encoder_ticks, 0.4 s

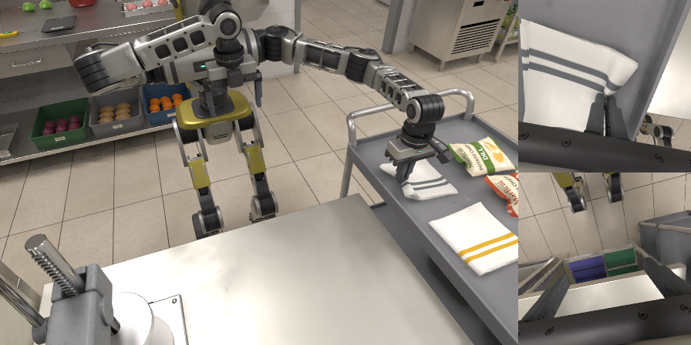R joints 114 13 -80 97 -64 102 -91, 342 9 1051, 0 0 -100, 0 100 0, 110. L joints 85 41 -74 51 79 -97 7, 570 384 876, -1 0 -100, -3 -100 0, 5. Torso joints 317. Camera 1062 -130 1498, -71 18 -68, 30 95 -6
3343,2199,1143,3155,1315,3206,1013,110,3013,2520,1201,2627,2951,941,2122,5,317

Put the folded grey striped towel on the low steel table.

3343,2200,1143,3155,1315,3206,1013,110,3045,2515,1210,2619,2948,906,2118,2,317
